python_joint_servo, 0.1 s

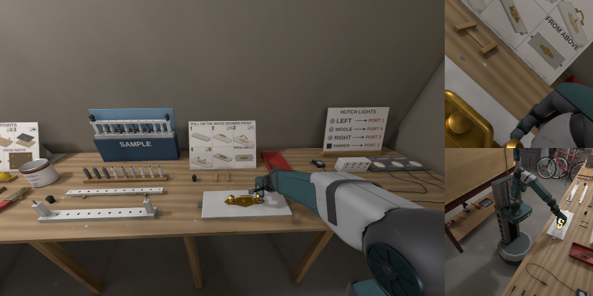R joints -13 4 122 16 0, 528 121 904, 0 0 -100, 98 22 0, 18, tips 13 23 125, 16 67 126, 7 45 69. Torso joints 476. Base. Head 12 31. Camera 28 191 1451, 84 17 -52, 20 -98 0
arm.servo_j([-0.222, 0.077, 2.137, 0.280, 0.001])
arm.gripper.move(0.018)
arm.move_thumb(0.013, 0.023, 0.125)
arm.move_index(0.016, 0.067, 0.126)
arm.move_middle(0.007, 0.045, 0.069)
torso.move(0.476)
base.move(0.000, 0.000, 0.000)
head.move(0.201, 0.543)

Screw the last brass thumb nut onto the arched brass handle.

arm.gripper.move(0.011)
arm.move_thumb(-0.001, 0.029, 0.125)
arm.move_index(0.030, 0.061, 0.126)
arm.move_middle(0.007, 0.045, 0.068)
head.move(0.201, 0.545)
